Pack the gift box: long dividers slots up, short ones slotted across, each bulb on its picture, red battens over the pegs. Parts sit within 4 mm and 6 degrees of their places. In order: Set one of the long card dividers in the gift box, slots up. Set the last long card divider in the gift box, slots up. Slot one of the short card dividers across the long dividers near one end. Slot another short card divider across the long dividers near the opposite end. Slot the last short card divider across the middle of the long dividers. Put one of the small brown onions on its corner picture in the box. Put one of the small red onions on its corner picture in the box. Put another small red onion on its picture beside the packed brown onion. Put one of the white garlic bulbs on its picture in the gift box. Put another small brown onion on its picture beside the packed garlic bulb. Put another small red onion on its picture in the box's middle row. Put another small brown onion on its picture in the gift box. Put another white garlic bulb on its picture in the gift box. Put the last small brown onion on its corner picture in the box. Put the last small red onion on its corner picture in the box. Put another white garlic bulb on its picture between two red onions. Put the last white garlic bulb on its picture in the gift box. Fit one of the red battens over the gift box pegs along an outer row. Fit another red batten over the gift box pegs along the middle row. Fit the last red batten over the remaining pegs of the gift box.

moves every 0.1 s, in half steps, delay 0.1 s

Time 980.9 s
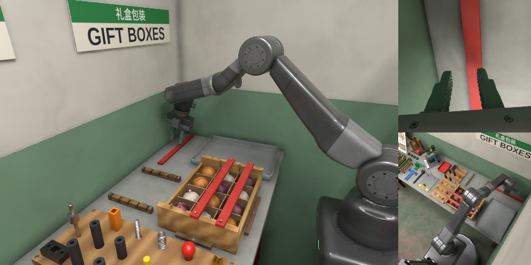C524 R475615492485599507589517459031e542519426

R509498495493500481500
hold
hold
hold
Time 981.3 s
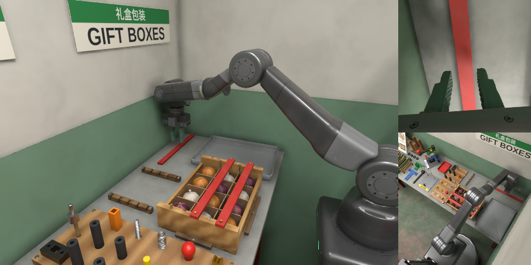C524 R477615491500600500591500458031e538526428

R501514498
R502530499501498502500
R502536499
R504530499
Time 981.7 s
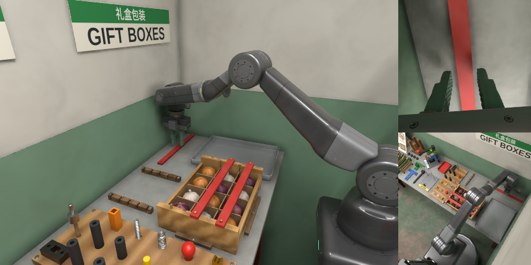C524 R477619491500600500591500459031e538527428

R501516498500500500500
hold
hold
R501498498500500500469
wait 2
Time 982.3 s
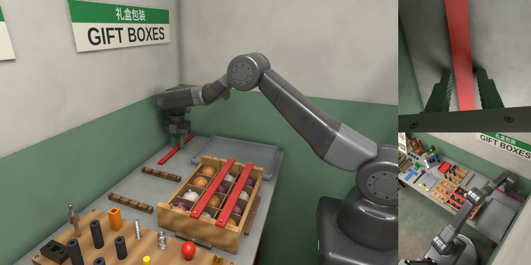C524 R477623491500600500591500459031e537528429

hold
hold
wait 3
R503476487
R509454471
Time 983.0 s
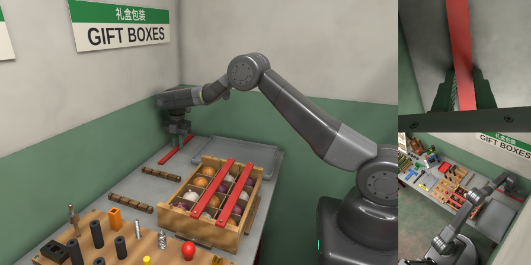C524 R477623491500600500591500459021e537528429

R516444436
R524446404
R526450389
R529458384
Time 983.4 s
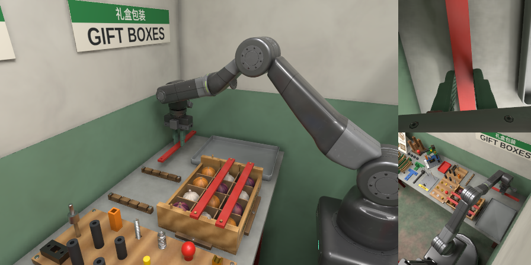C524 R480612478500600500591501459021e542515420

R528464382
R528468382
R530470382
R530472382
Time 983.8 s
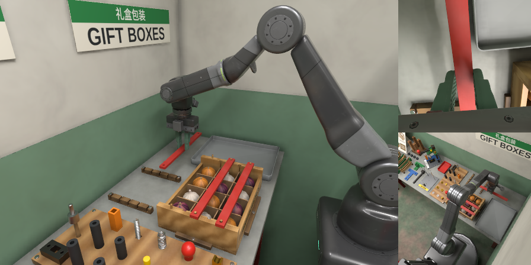C524 R486604452500600501591501459021e551499404

R530474382498502501500
R528478382
R528484382
R529490384
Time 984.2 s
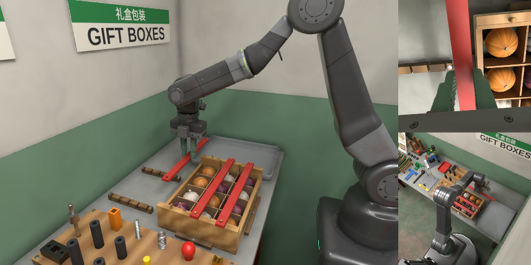C524 R492599426499600500591501458021e561489390

R524500406
R518508435
R508508469
R504502491
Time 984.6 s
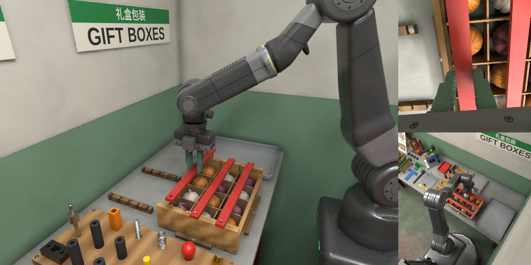C524 R497599405500600500591501458021e567484381

hold
hold
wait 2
R501498502
R501498504
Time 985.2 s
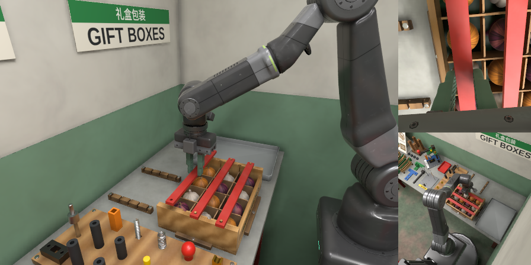C524 R497599404500600500591500458021e567484380

hold
hold
hold
R502502499
R504506501
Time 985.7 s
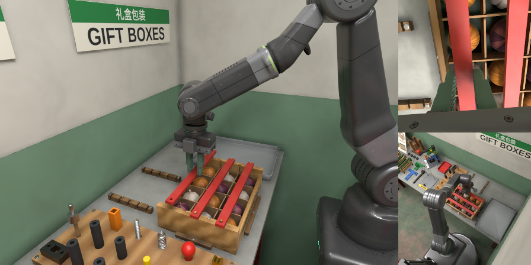C524 R497599405500600500591500458021e567484380

R504508501
R502508501
R502504499
R504502499
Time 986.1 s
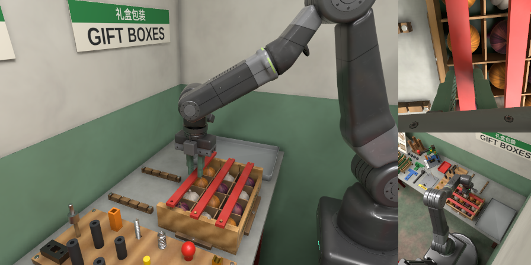C524 R497601405500600500591500458021e566485381

hold
R502500499501500498500
R501502502
hold
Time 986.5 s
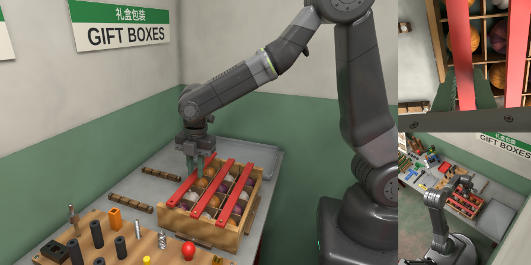C524 R497602405500600500591500458021e566485381

R502508499
R502514499
R502512499
hold
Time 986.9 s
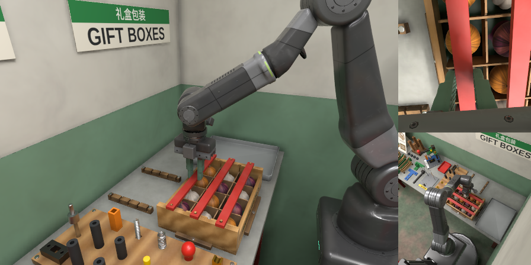C524 R497604405500600500591500458021e564486381

hold
hold
hold
hold
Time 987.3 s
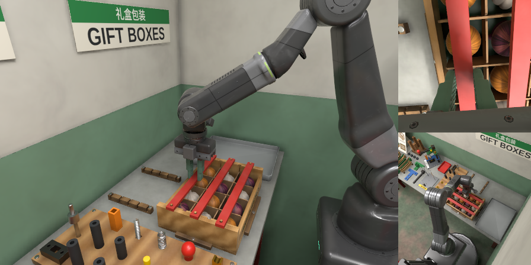C524 R497604405500600500591500458021e564486381

hold
R502498499500500500510
hold
hold
hold
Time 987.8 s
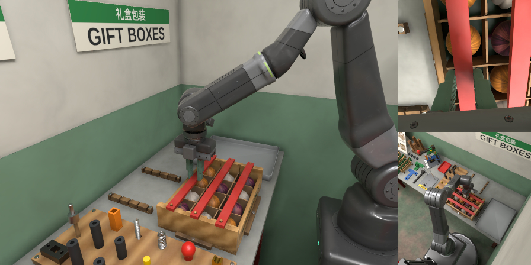C524 R497604405500600500591500458021e564486381

hold
hold
R502484501501500502529
R502452501
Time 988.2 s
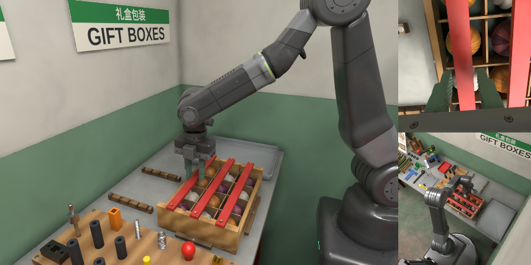C524 R497604405500600500591500458041e564486381

R502424499500500500500
R502410499
R502410499
R502416499
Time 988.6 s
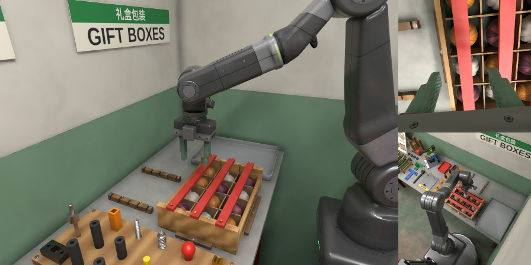C524 R497587405500600500591500458060e572482380

R502438499
R502470499
hold
hold
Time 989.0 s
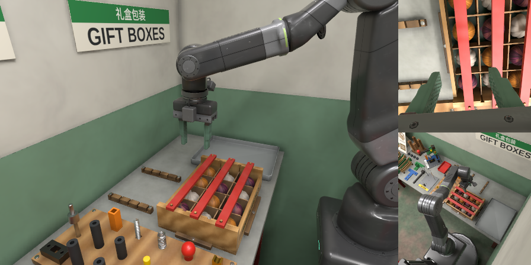C524 R497576405500600500591500458060e578480379

hold
hold
hold
hold
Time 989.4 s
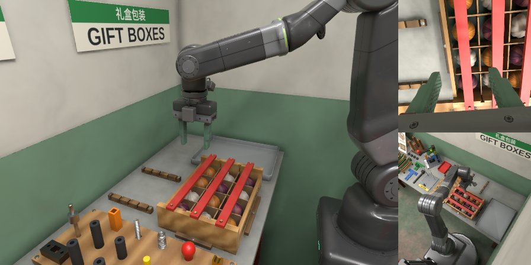C524 R497577405500600500591500458060e578480379

hold
hold
hold
hold
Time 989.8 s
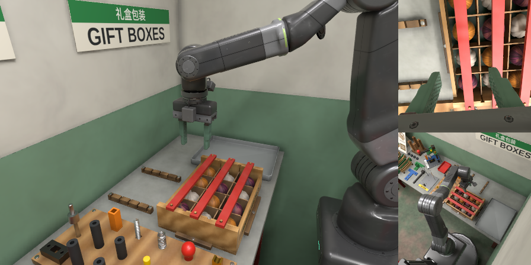C524 R497577405500600500591500458060e578480379

done
